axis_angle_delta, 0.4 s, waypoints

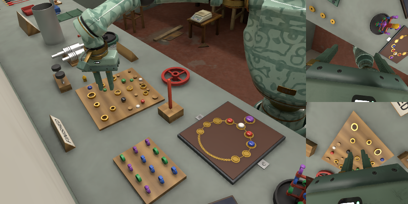R 518 -488 952, 0 1 -100, 51 -86 0, 25. L 457 242 1087, 0 0 -100, 0 -100 0, 110. Base. Camera 944 49 1450, -58 -47 -66, -57 82 -8

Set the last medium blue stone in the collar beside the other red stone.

right position: -2.8 -12.7 -3.3; rotation: -0.18 0.11 -0.98 2.1
left position: 0.0 0.0 0.0
base: 0.0 0.0 0.0
